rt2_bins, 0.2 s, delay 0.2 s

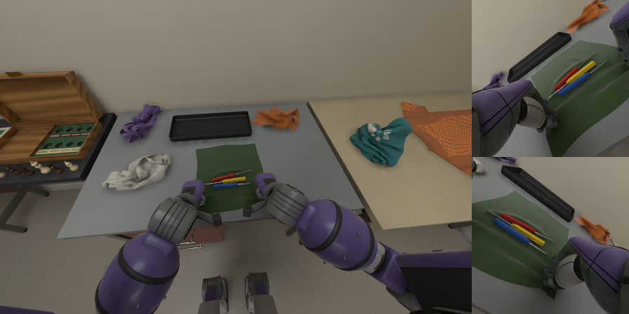R 342 -107 815, -3 0 -100, 100 0 -3, 0, tips 15 42 125, 23 52 126, 4 49 126, -13 47 121. L 332 91 825, 0 0 -100, -100 1 0, 0, tips 15 -44 125, 21 -51 126, 6 -46 125, -13 -47 122. Base. Head -5 55. Camera 142 -6 1342, 57 -5 -82, -9 -100 0

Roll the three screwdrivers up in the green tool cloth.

0 128 128 128 128 128 128 255 128 128 128 128 128 128 128 128 128 128 128 128 127 128 128 128 128 128 234 126 157 136 130 106 134 128 111 131 128 116 128 128 128 128 128 128
